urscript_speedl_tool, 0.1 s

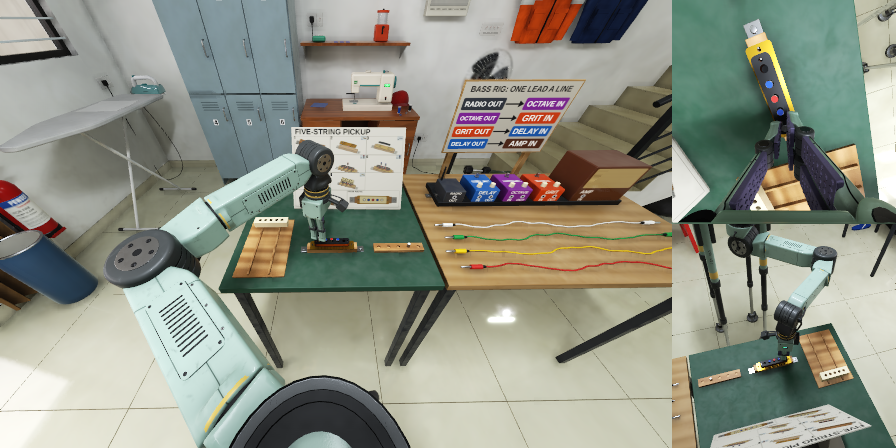R -50 483 487, 0 100 0, -32 0 -95, 7. Base. Camera 549, 0 67 74, 100 0 0

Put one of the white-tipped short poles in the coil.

speedl(in_tool([-0.002, -0.001, 0.033, 0.00, 0.00, 0.00]), a=5)
rq_move(239)
set_base([0.000, 0.000, 0.00])
